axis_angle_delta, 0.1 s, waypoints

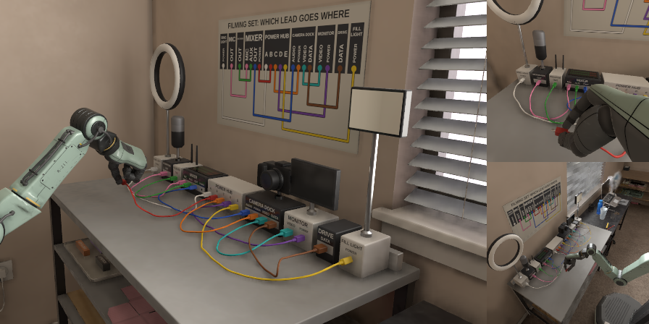R 574 257 880, -6 52 -85, 100 6 -3, 0, tips 20 43 148, 22 70 150, 8 54 76, -14 52 68. Base. Camera 332 -1006 1217, 44 87 -22, 89 -45 3

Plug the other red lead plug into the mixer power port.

position: 2.9 -0.9 0.0; rotation: -0.01 -0.01 -1.00 17.0; gripper: 0.0; thumb: 0.1 1.3 -0.4; index: 0.2 -1.4 -0.5; middle: 0.0 0.0 0.0; ring: 0.0 0.0 0.0
base: 0.0 0.0 0.0
